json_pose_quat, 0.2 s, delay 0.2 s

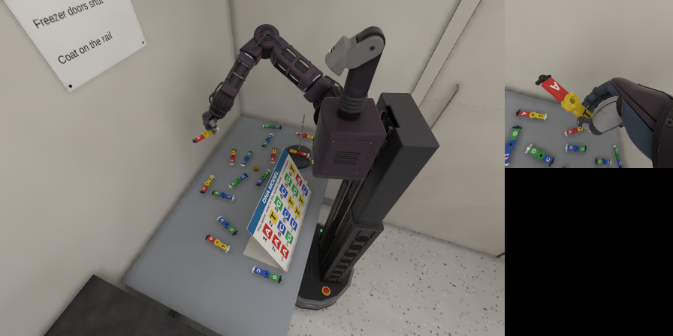R 520 -154 1126, 0 0 -100, 77 -64 0, 14, tips 14 26 104, 20 53 105, 6 52 105, -9 36 47, -18 35 43. Base. Camera 235 571 1752, 11 -64 -76, -99 -12 -5
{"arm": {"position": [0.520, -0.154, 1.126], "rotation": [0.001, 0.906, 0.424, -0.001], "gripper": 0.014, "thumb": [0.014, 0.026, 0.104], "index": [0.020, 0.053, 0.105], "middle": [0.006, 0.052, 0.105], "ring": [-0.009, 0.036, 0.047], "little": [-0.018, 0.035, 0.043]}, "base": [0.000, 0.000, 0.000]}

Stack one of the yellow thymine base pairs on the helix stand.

{"arm": {"position": [0.522, -0.153, 1.125], "gripper": 0.000, "thumb": [0.016, 0.044, 0.097], "index": [0.019, 0.045, 0.102], "middle": [0.005, 0.042, 0.101]}, "base": [-0.011, -0.002, -0.021]}
